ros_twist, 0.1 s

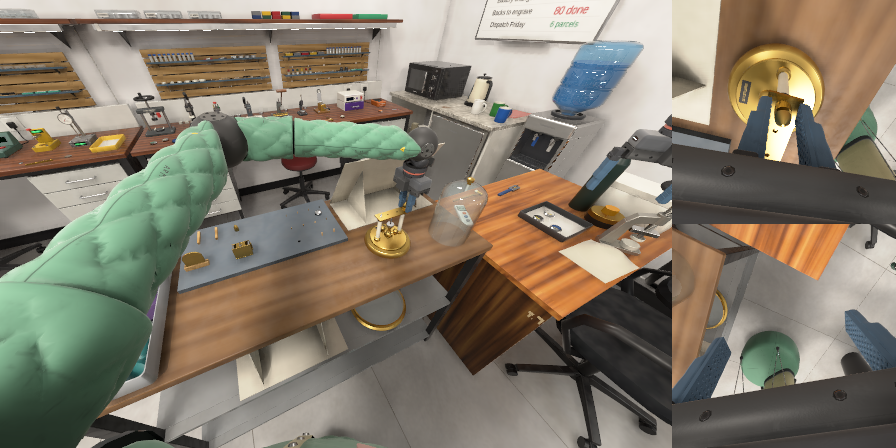R 618 -624 322, 1 0 -100, -40 -91 0, 110. L 760 -189 151, 0 0 -100, -85 -52 0, 24. Base. Head 4 41. Camera 147 -2 602, 75 5 -66, 7 -100 -1

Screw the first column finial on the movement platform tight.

right_twist: {linear: {x: 0.000, y: 0.000, z: 0.000}, angular: {x: 0.00, y: 0.00, z: 0.00}}
right_gripper: {position: 0.110}
left_twist: {linear: {x: 0.001, y: 0.004, z: 0.001}, angular: {x: 0.01, y: 0.01, z: 0.65}}
left_gripper: {position: 0.024}
cmd_vel: {linear: {x: 0.000, y: 0.000}, angular: {z: 0.00}}
head: {pan: 0.00, tilt: 0.00}
